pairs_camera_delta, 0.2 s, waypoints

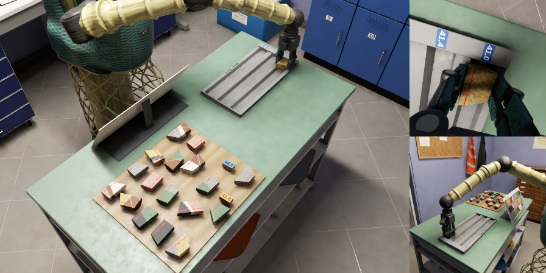R 375 -352 1806, 0 64 77, 75 51 -42, 47. Base. Camera 1210, 0 -64 -77

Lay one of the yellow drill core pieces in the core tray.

position x=+5 y=+0 z=+6 rotation rx=+0.0 ry=+0.1 rz=+0.0 grip=-8 | base forward=+0 left=+0 turn_left=+0.0
